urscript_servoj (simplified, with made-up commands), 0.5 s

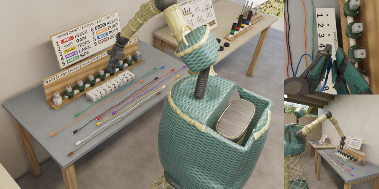R joints 136 11 -7 98 30 -35 82, 807 -303 180, 17 32 -93, 87 -48 0, 12. Torso joints 682. Base. Camera -267 944 1355, 41 -64 -65, -82 -58 5
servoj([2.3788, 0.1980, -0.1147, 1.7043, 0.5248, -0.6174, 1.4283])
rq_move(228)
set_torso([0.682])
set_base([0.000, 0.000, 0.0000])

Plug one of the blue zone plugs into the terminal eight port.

servoj([2.2616, -0.0564, -0.3411, 1.5855, 0.3981, -0.7604, 1.6127])
rq_move(254)
set_base([0.000, 0.000, 0.0005])
